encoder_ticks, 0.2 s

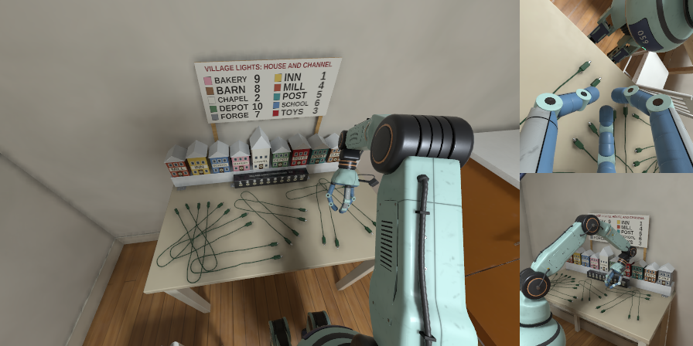R joints 21 38 82 1 93 -123, 365 -149 951, -63 22 -75, -7 94 33, 17, tips 0 -18 146, 14 8 145, -14 8 145. Torso joints 253. Base. Camera 54 198 1503, 69 -10 -71, -14 -99 0
2282,2482,2986,2064,3103,650,17,0,-18,146,14,8,145,-14,8,145,253,0,0,2048

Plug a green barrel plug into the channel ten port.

2289,2539,2943,2064,3133,630,24,0,-20,147,18,10,147,-18,10,147,253,0,0,2048
